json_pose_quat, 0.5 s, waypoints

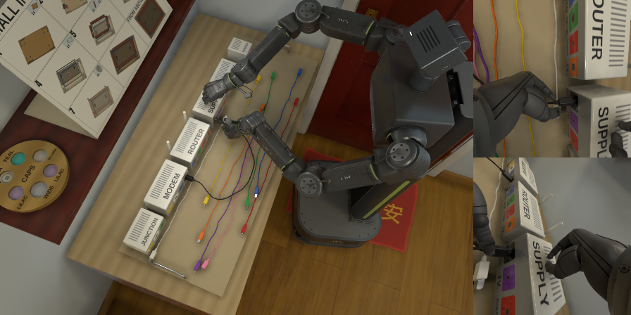R 688 -105 110, 36 -7 -93, 78 57 26, 0, tips 10 32 102, 13 51 105, 5 37 62, -8 33 55, -18 33 50. L 620 -47 52, 52 -74 -43, -7 -53 84, 8, tips 11 -25 104, 13 -55 105, 6 -37 60, -8 -34 53, -18 -33 48. Base. Camera 548 707 1397, 1 -41 -91, -100 -8 3
{"right": {"position": [0.688, -0.105, 0.110], "rotation": [0.179, 0.459, 0.869, 0.055], "gripper": 0.000, "thumb": [0.010, 0.032, 0.102], "index": [0.013, 0.051, 0.105], "middle": [0.005, 0.037, 0.062], "ring": [-0.008, 0.033, 0.055], "little": [-0.018, 0.033, 0.050]}, "left": {"position": [0.620, -0.047, 0.052], "rotation": [0.472, 0.839, 0.099, 0.251], "gripper": 0.008, "thumb": [0.011, -0.025, 0.104], "index": [0.013, -0.055, 0.105], "middle": [0.006, -0.037, 0.060], "ring": [-0.008, -0.034, 0.053], "little": [-0.018, -0.033, 0.048]}, "base": [0.000, 0.000, 0.000]}

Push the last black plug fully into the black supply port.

{"right": {"position": [0.685, -0.107, 0.097], "rotation": [0.173, 0.462, 0.868, 0.053], "gripper": 0.027, "thumb": [0.024, 0.004, 0.106], "index": [0.013, 0.050, 0.105], "middle": [0.005, 0.037, 0.061], "ring": [-0.008, 0.034, 0.055], "little": [-0.017, 0.033, 0.050]}, "left": {"position": [0.620, -0.048, 0.051], "rotation": [0.472, 0.839, 0.100, 0.250], "gripper": 0.007, "thumb": [0.013, -0.028, 0.105], "index": [0.013, -0.052, 0.105], "middle": [0.006, -0.037, 0.062], "ring": [-0.008, -0.034, 0.055], "little": [-0.018, -0.033, 0.050]}}
